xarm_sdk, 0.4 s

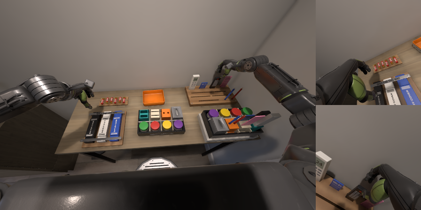R 629 -449 162, 20 1 -98, 98 3 20, 26, tips 15 26 124, 24 67 126, 7 67 126, -10 40 66, -22 40 60. L 423 311 202, 0 0 -100, -97 -25 0, 57, tips 15 -10 124, 24 -83 126, 7 -83 125, -10 -41 66, -22 -39 60. Base. Head -3 56. Camera 94 -5 620, 56 -3 -83, -6 -100 0
right.set_servo_cartesian([628.9, -449.2, 161.7, 168.3, -0.3, 92.0])
right.set_gripper_position(227)
right.move_thumb(15.0, 26.5, 124.4)
right.move_index(23.6, 67.0, 125.7)
right.move_middle(6.5, 67.2, 125.6)
right.move_ring(-9.7, 40.0, 65.7)
right.move_little(-21.5, 39.5, 59.5)
left.set_servo_cartesian([422.6, 311.3, 201.7, 179.9, 0.3, -75.4])
left.set_gripper_position(508)
left.move_thumb(14.9, -10.4, 124.4)
left.move_index(23.6, -82.9, 125.6)
left.move_middle(6.6, -82.7, 125.2)
left.move_ring(-10.2, -40.5, 66.5)
left.move_little(-21.7, -38.7, 59.9)
base.move(0.0, 0.0, 0.0)
head.move(-3.4, 55.7)

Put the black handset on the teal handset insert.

right.set_servo_cartesian([628.7, -449.7, 137.0, 167.9, -0.2, 90.8])
right.set_gripper_position(226)
right.move_thumb(15.1, 25.8, 124.0)
right.move_index(23.6, 67.0, 125.8)
right.move_middle(6.6, 67.1, 125.6)
right.move_ring(-9.7, 39.9, 65.7)
right.move_little(-21.3, 38.7, 59.0)
left.set_servo_cartesian([422.5, 311.4, 201.7, 180.0, 0.3, -75.4])
left.move_thumb(14.9, -10.6, 124.4)
left.move_index(23.6, -83.0, 125.6)
left.move_middle(6.6, -82.9, 125.2)
left.move_little(-21.4, -38.6, 59.9)
